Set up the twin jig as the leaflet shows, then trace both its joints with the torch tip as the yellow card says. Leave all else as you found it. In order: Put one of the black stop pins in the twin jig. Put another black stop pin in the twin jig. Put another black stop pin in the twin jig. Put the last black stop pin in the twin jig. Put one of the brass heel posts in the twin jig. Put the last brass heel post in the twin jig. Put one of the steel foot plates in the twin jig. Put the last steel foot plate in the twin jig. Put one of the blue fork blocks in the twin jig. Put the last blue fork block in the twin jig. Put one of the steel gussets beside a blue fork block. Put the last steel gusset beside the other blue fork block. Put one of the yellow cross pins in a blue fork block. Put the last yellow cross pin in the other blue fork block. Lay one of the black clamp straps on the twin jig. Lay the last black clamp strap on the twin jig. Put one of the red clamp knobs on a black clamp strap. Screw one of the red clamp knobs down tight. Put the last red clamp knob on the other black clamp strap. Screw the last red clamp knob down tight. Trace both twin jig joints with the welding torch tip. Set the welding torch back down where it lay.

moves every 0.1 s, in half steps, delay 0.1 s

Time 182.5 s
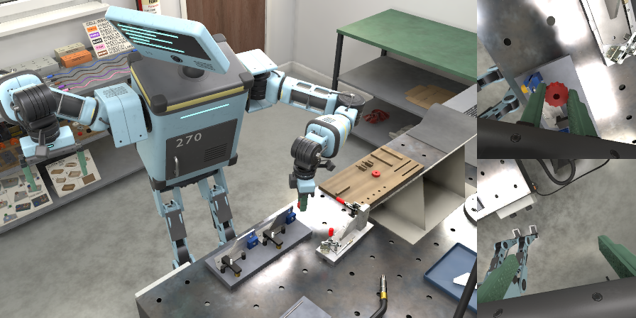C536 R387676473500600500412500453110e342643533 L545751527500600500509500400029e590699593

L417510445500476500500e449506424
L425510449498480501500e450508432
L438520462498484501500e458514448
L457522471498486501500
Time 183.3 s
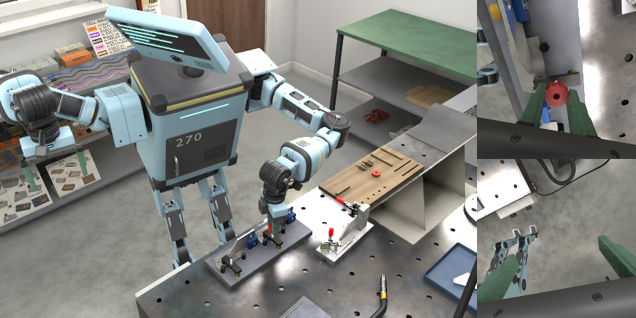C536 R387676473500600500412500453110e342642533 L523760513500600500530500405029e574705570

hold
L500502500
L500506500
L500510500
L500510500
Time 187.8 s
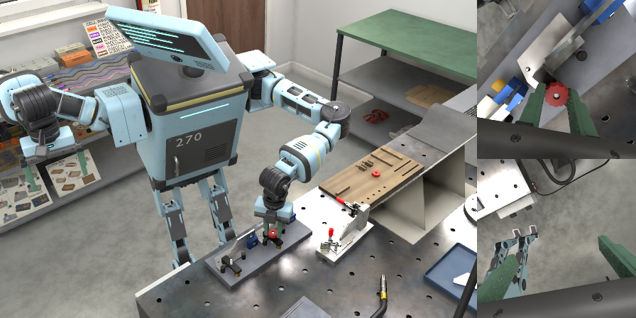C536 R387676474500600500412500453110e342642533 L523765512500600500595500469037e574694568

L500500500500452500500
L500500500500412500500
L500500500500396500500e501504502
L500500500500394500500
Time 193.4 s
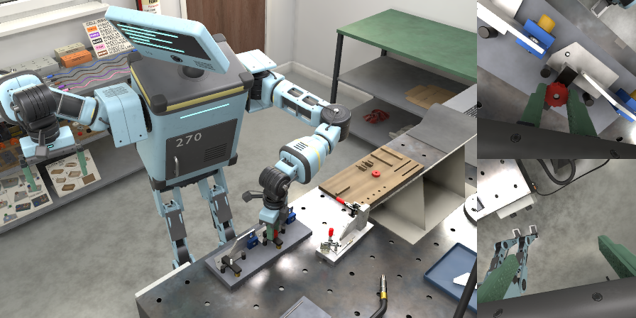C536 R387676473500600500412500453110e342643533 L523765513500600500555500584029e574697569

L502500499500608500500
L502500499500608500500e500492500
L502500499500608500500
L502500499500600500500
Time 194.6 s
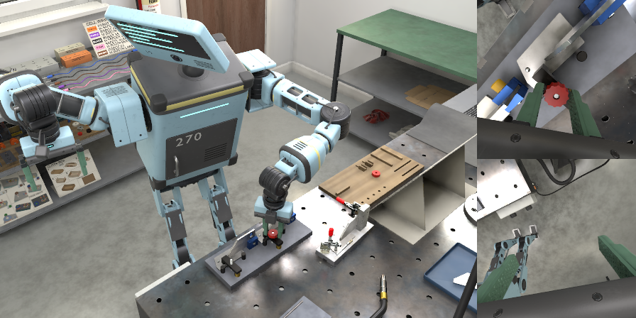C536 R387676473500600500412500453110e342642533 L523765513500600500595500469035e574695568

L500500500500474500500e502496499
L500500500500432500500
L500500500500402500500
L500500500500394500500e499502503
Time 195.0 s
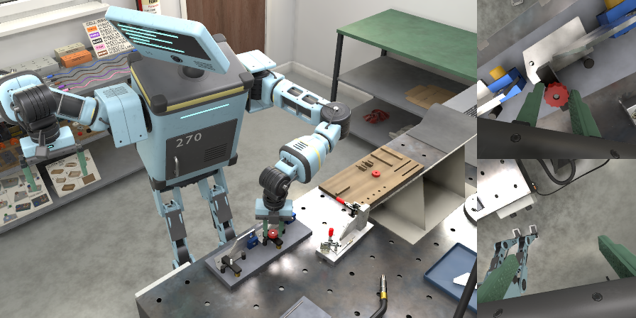C536 R387676473500600500412500453110e342643533 L523765513500600500600500502035e574695568

L500502500500392500500
L500500500500392500500
L500502500500390500500
L500500500500392500500e502502499
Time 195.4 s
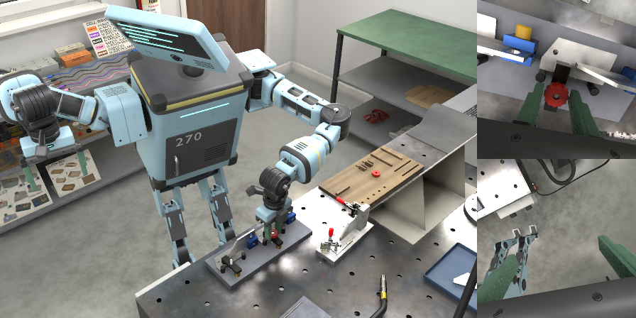C536 R387676473500600500412500453110e342642533 L523765512500600499558500581035e574697569

L500500500500392500500
L500500500500392500500
L500498500500392500500
L500500500500392500500e498504501
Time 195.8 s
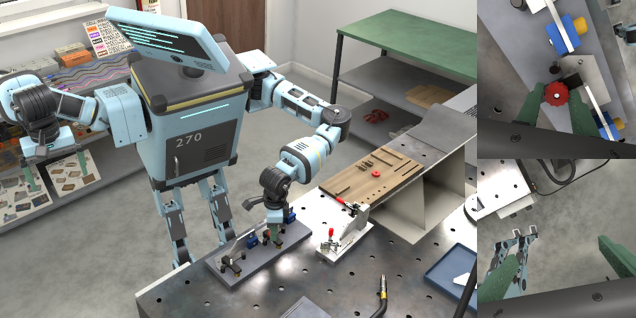C536 R387676474500600500412500453110e342643533 L523765513500600499481501598035e574699569

L500500500500392500500
L500500500500392500500
L500502500500392500500e500508500
L499500498500392500500
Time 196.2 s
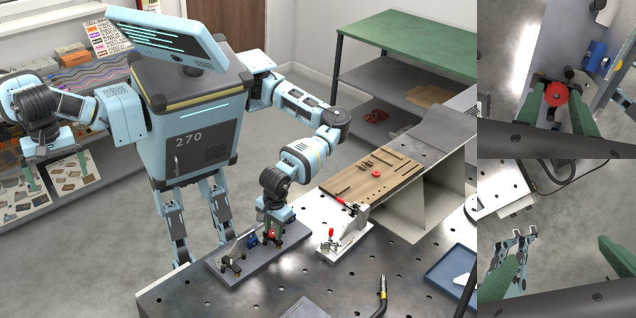C536 R387676473500600500412500453110e342642533 L523765513500600499421501561035e574700570

L500500500500392500500
L500500500500392500500e499508503
L500500500500392500500
L500500500500392500500
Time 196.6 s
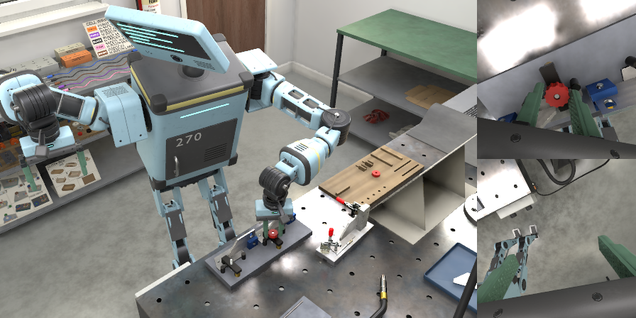C536 R387676474500600500412500453110e342642533 L523765512501600499401501483035e574701570

L500502500500392500500e501510502
L500500500498392501500
L500500500498394501500
L500498500500392500500e499508503
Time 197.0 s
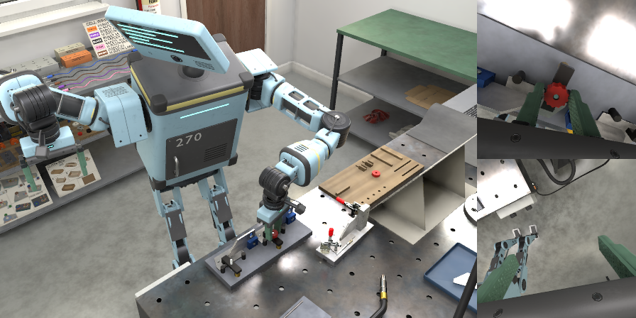C536 R387676473500600500412500453110e342643533 L523765512500600499445500417035e574704570

L500500500500392500500
L500500500500392500500
L500502500501416502500e499508503
L500500500500460500500
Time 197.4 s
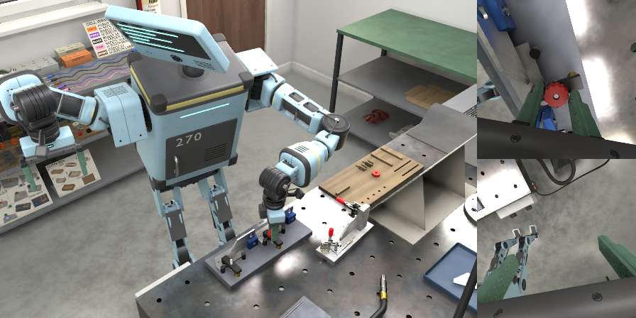C536 R387676473500600500412500453110e342642533 L523765512500600500521500402035e574707571

hold
hold
L500500500500500500465
hold
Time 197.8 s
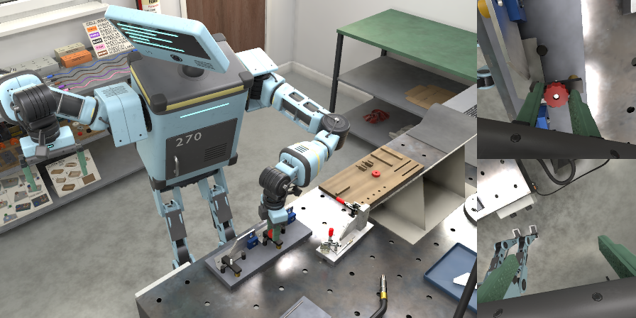C536 R387676473500600500412500453110e342642533 L523765513501600500530499405035e573707571

hold
hold
L500500500500526500500
L500500500500568500500
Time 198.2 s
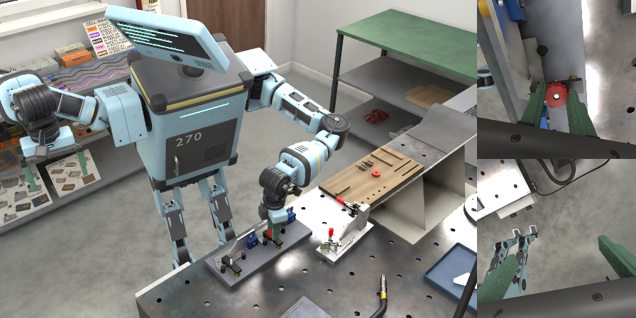C536 R387676474500600500412500453110e342642533 L523765513501600500528500404028e573707571

L500500500500598500500
L500500500500608500500e502486496
L500500500500608500500
L500500500500608500500
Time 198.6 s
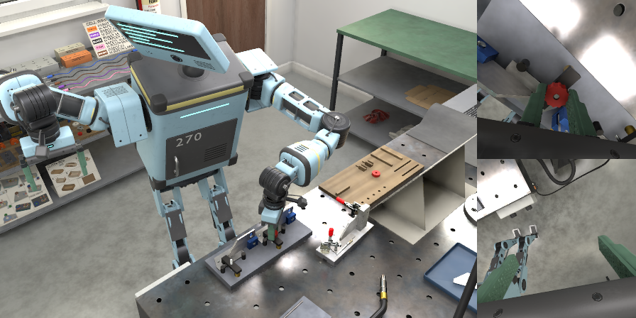C536 R387676473500600500412500453110e342642533 L523765512500600499457500409028e574705570

L500500500500608500500e501486497
L500500500500608500500
L500500500500608500500
L500500500500606500500e501488497
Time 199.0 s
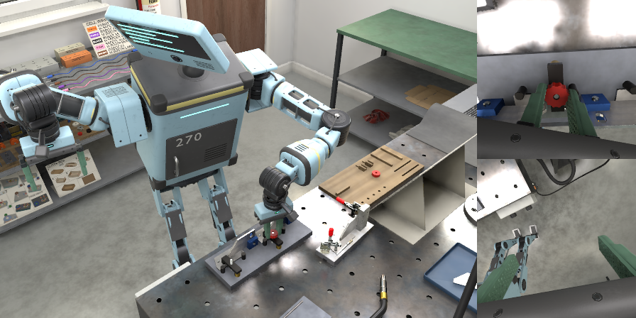C536 R387676473500600500412500453110e342642533 L523765512500600499405500469028e574702570

L500500500500608500500
L500500500500608500500
L500500500499608498500
L500500500499608498500e499486498
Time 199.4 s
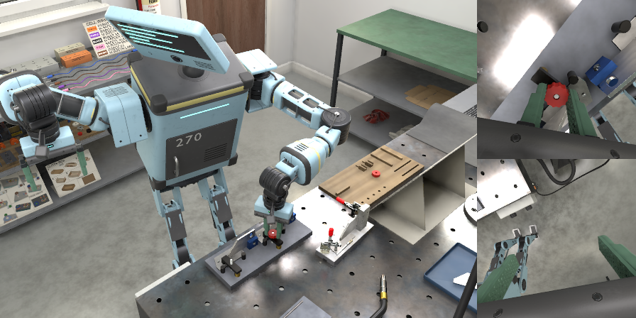C536 R387676473500600500412500453110e342643533 L523765512500600499413500548028e574701570

L500500500500608500500
L503500501499608498500
L502500499499608498500
L502500499499608498500e501488497
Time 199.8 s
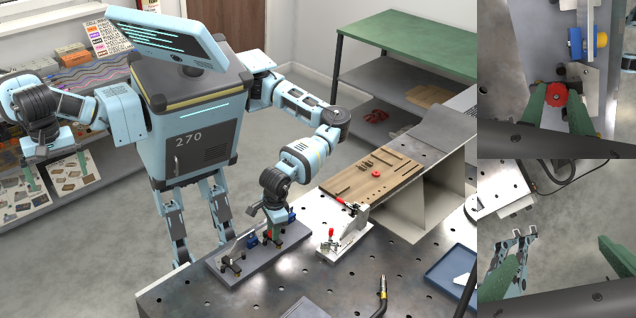C536 R387676473500600500412500453110e342642533 L523765512500600500476500597028e574699569

L502500499499608498500
L502500499499608498500
L502500499500608500500e500490500
L502500499500610500500
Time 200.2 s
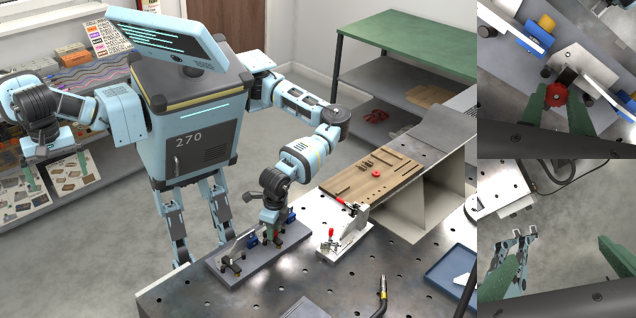C536 R387676474500600500412500453110e342642533 L523765513500600500554500584028e574697569

L502500499498608501500
L502500499498608501500e502492499
L502500499500608500500
L502500499500608500500
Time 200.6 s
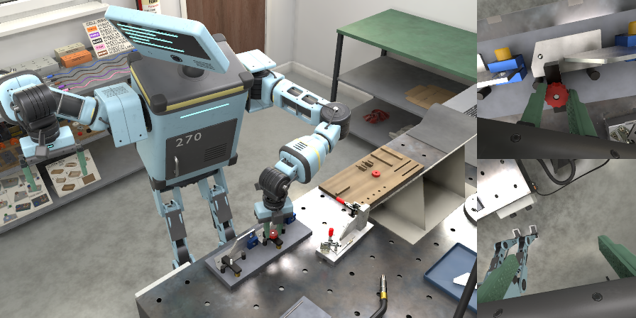C536 R387676474500600500412500453110e342642533 L523765513500600500599500517028e574695568

L502500499498582501500
L502500499500540500500
hold
hold
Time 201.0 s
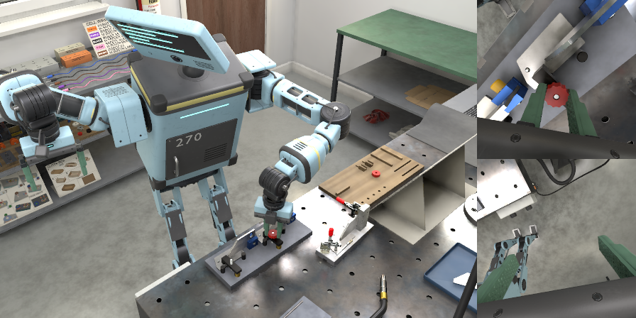C536 R387676474500600500412500453110e342643533 L523765513500600500595499469028e574695568

L500500500500498500510
L500500500500498500507
hold
L500500500
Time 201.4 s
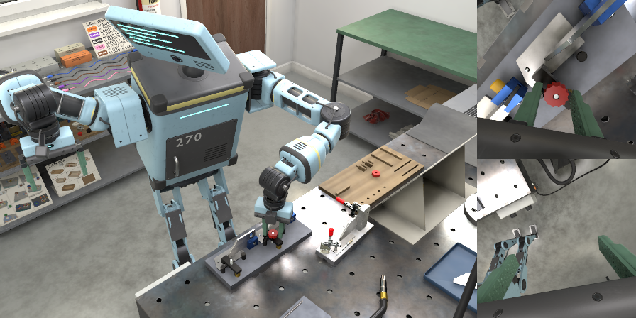C536 R387676473500600500412500453110e342643533 L523765512500600499595499470035e574695568

L500500500500492500500
L500500500500454500500e500496500
L500500500500414500500
L500500500500396500500
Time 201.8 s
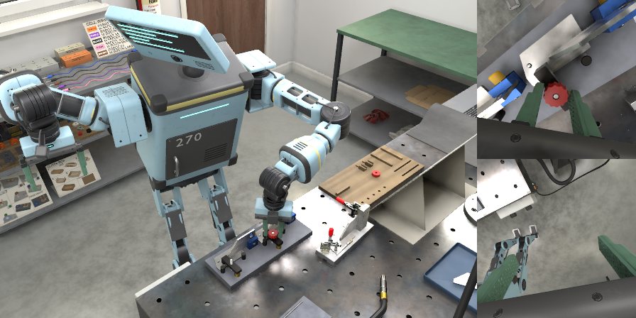C536 R387676474500600500412500453110e342642533 L524765512500600499600500493035e574695568

L500502500500392500500e501506502
L500500500498392501500
L500498500500392500500
L500500500500392500500e500504500
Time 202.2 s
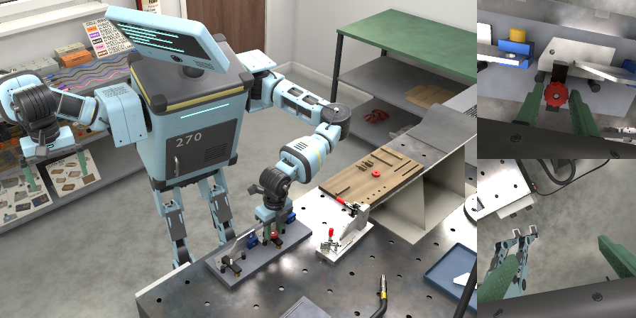C536 R387676473500600500412500453110e342642533 L524765513500600499574501568035e574696569

L499500498500392500500
L500500500500392500500
L500500500500392500500e498506501
L500500500500392500500
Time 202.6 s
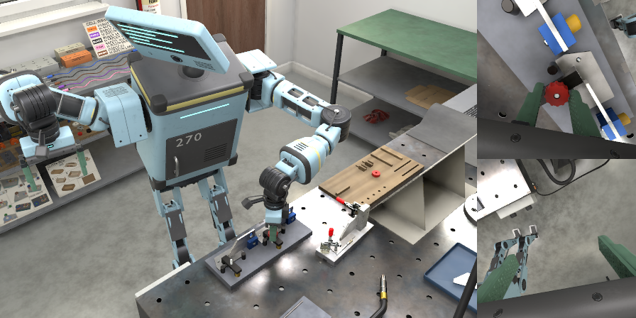C536 R387676473500600500412500453110e342643533 L524765512500600499500501600035e574698569

L500500500500394500500
L498502501500394500500e500508500
L500500500500392500500
L500500500500392500500
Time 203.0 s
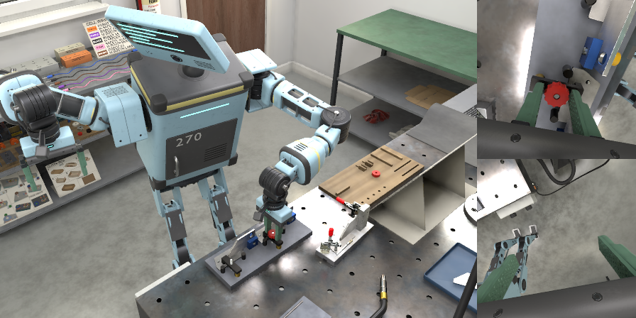C536 R387676473500600500412500453110e342642533 L523765512501600499428501569035e574699569

L500500500500392500500e501506502
L500500500500392500500
L500500500500390500500
L500500500498392501500e499508503
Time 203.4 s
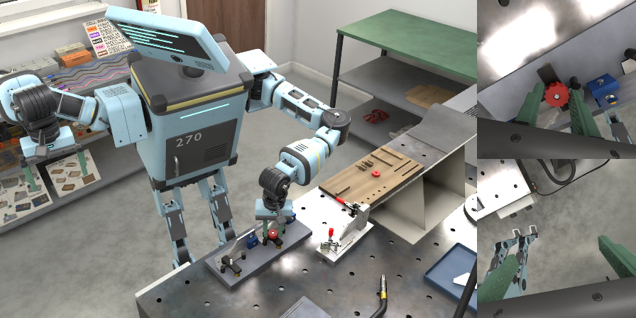C536 R387676473500600500412500453110e342643533 L523765512501600500400501494035e574701569

L500500500498392501500
L500500500500392500500
L500502500501392502500e498510501
L500500500500392500500
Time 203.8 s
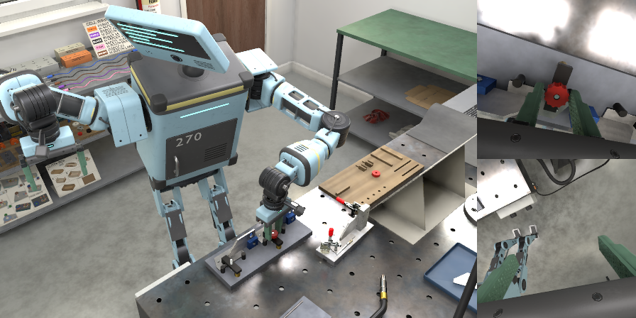C536 R387676474500600500412500453110e342642533 L523766513501600500436500423035e574704570

L500498500500392500500
L500500500500394500500e499512503
L500500500500400500500
L500500500500436500500
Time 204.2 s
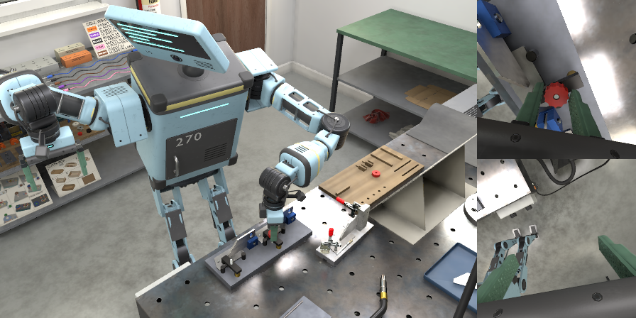C536 R387676474500600500412500453110e342642533 L524765512500600500512500401035e573706571

hold
hold
L500500500500500500465
hold
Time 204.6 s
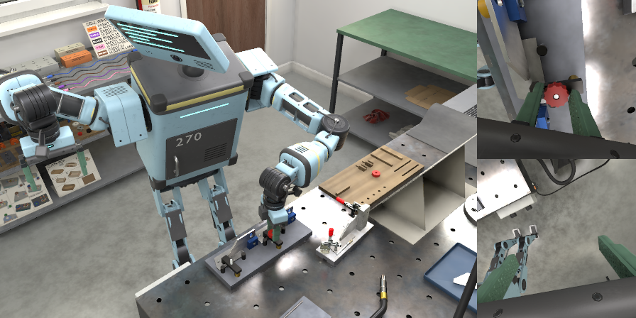C536 R387676473500600500412500453110e342642533 L524765513500600500530500405035e573707571

hold
hold
L499500498500508500500
L499500498500546500500
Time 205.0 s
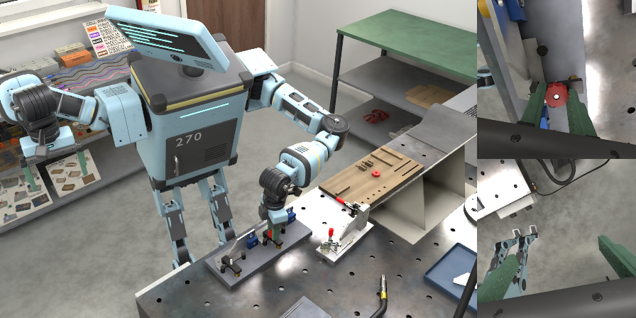C536 R387676474500600500412500453110e342642533 L523765513500600500530500405028e573707571

L500500500498586501500e503486498
L500500500500604500500
L500500500500608500500
L500500500500608500500e502486499
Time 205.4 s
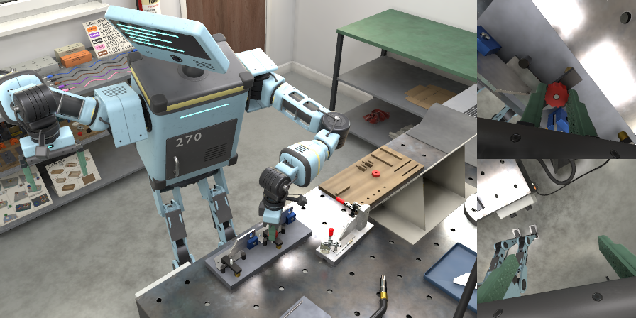C536 R387676473500600500412500453110e342642533 L523765513500600500467500405028e574705570

L500500500500608500500
L500500500500610500500
L500500500500608500500e502488499
L500500500500608500500
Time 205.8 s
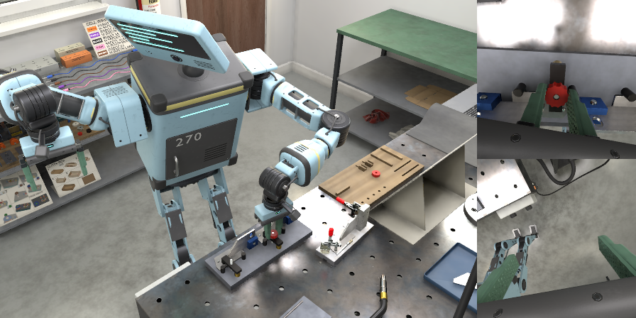C536 R387676473500600500412500453110e342642533 L523765512500600500409500460028e574703570

L500500500500610500500
L500500500500608500500e502488499
L500500500500606500500
L501500502500608500500
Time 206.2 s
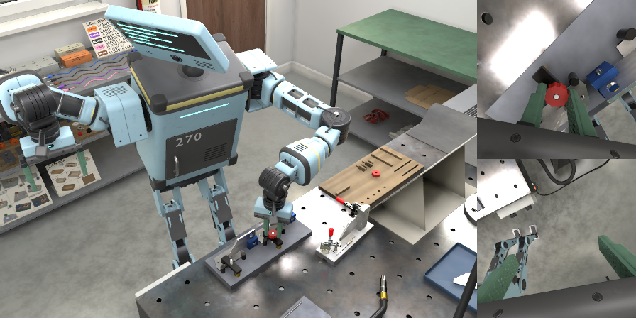C536 R387676474500600500412500453110e342642533 L523765512500600499408501539028e574700569

L501500502500610500500e502490499
L501500502500608500500
L502500499500608500500
L502500499500608500500e499490498
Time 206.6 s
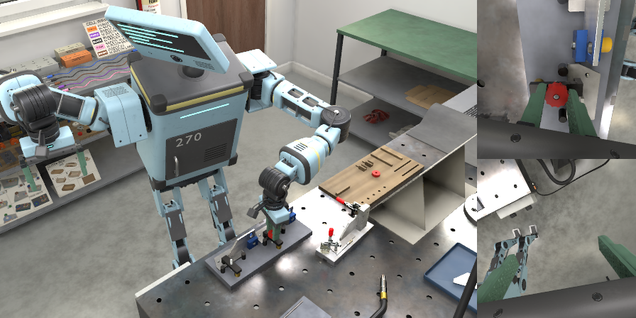C536 R387676473500600500412500453110e342642533 L523766512500600499466501594028e574699569

L502500499500608500500
L502500499500608500500
L502500499500606500500e501492497
L502500499500608500500
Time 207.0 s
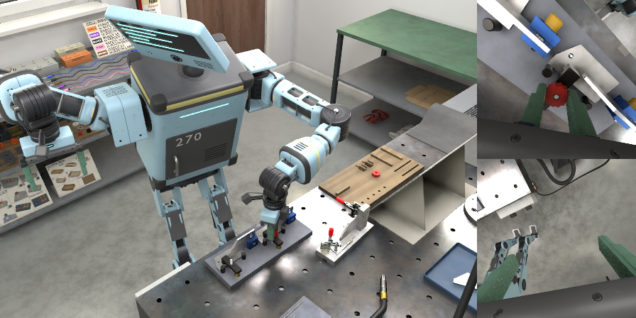C536 R387676474500600500412500453110e342642533 L523766513500600499546501589028e574697569

L502500499500608500500
L502500499500608500500e499490498
L502500499500608500500
L502502499499608498500
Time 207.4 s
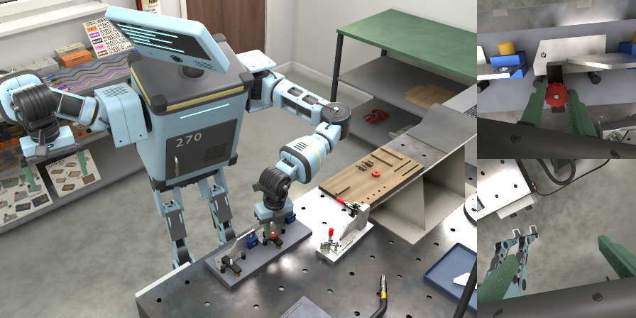C536 R387676474500600500412500453110e342643533 L523766513500600499596501527028e574696569

L502502499499600498500
L502500499500562500500
L502500499500522500500
hold
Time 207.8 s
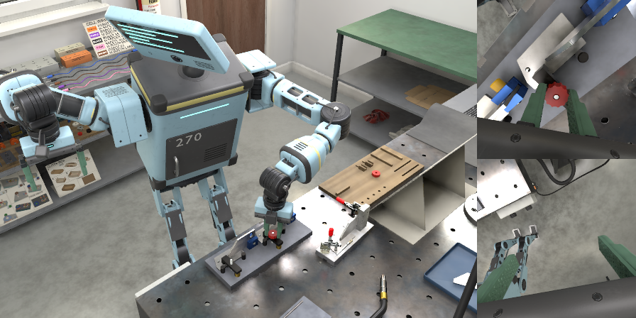C536 R387676474500600500412500453110e342643533 L523766513500600499595500470028e574695569

hold
L500500500499500498510
L500500500499500498507e498492497
hold
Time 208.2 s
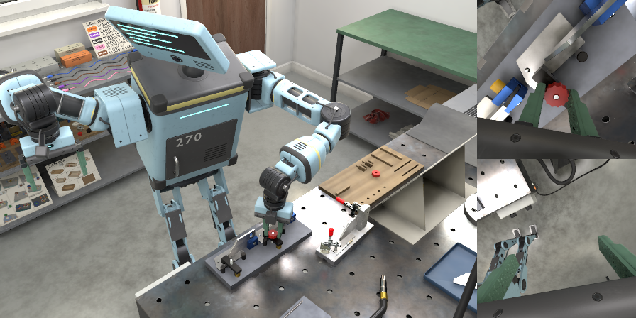C536 R387676473500600500412500453110e342643533 L523766513500600499595500469037e574695569

hold
L500500500500492500500
L500500500500454500500
L500500500500414500500
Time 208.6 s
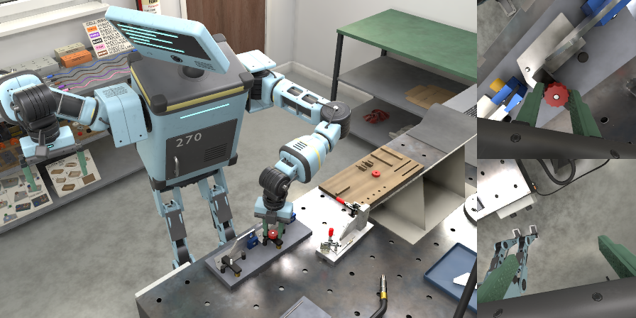C536 R387676474500600500412500453110e342643533 L523766513500600499597499476035e574694568

L500502500500396500500e498504501
L500502500500392500500
L499500498500392500500
L500500500500392500500e501506502
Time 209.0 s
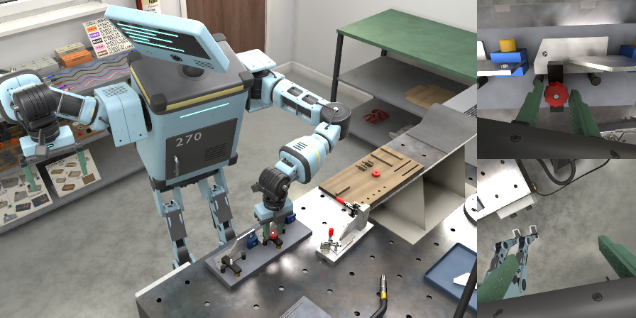C536 R387676474500600500412500453110e342642533 L523766513500600499586500551035e574696569

L502498499500392500500
L500500500500392500500e501504502
L500502500500392500500
L500500500500392500500
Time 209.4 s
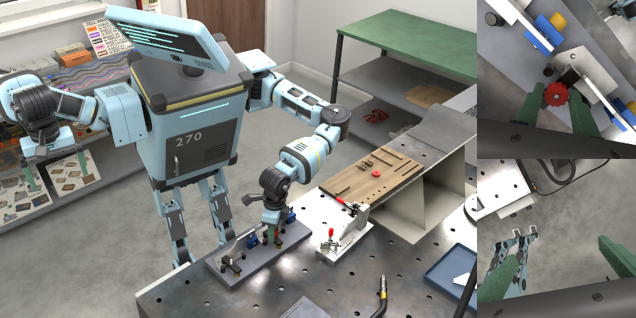C536 R387676474500600500412500453110e342642533 L523766512500600499521500598035e574697569

L500500500500392500500e501504502
L500500500500392500500
L500500500500392500500
L500500500500392500500e501508502
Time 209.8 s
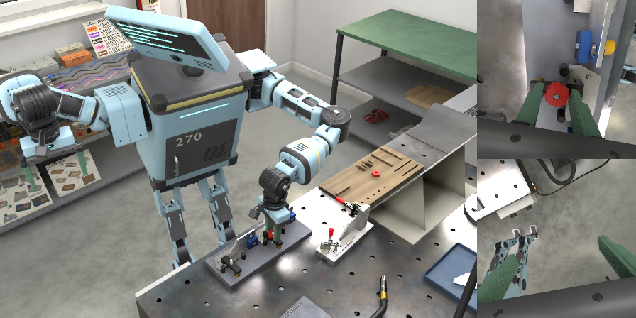C536 R387676473500600500412500453110e342642533 L523766512500600499443501582035e574699569

L500500500500392500500
L500500500500392500500
L500500500500392500500e501506502
L500500500500392500500
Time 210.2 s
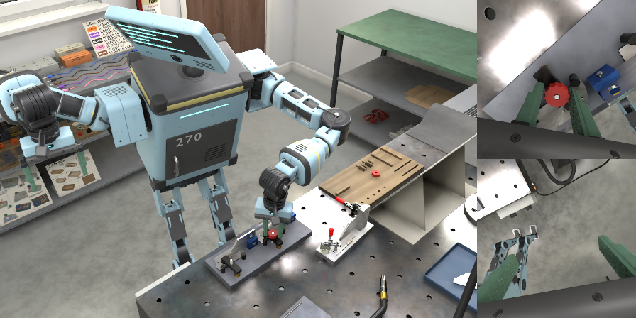C536 R387676473500600500412500453110e342642533 L523766512500600500401500515035e574701570

L500500500500392500500
L500500500500392500500e499508503
L500500500498392501500
L500500500498392501500
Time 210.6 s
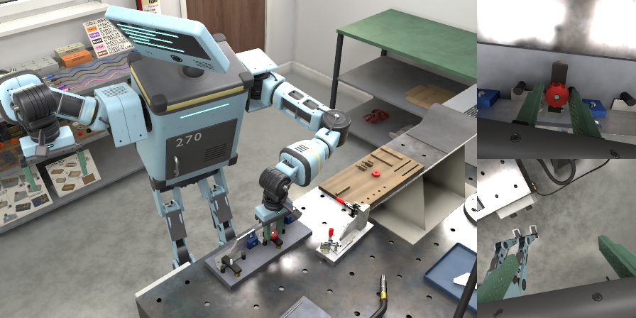C536 R387676474500600500412500453110e342642533 L524766512500600500422500437035e574703570

L498502501500392500500e498512501
L499500498500394500500
L499498498500394500500
L501500502500400500500e499510503
